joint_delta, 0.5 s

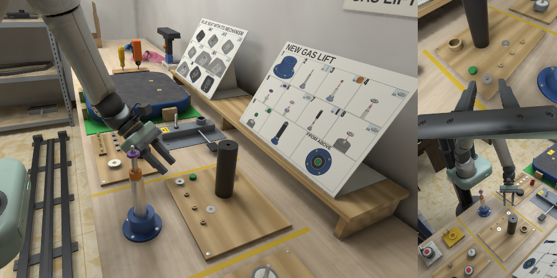R joints -5 27 16 136 -100 49 -26, 487 -1 826, 53 -52 -67, -70 -71 0, 38. Torso joints 432. Camera 314 -577 1257, 40 77 -50, 90 -44 4

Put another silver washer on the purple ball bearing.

R505512494495480496510500
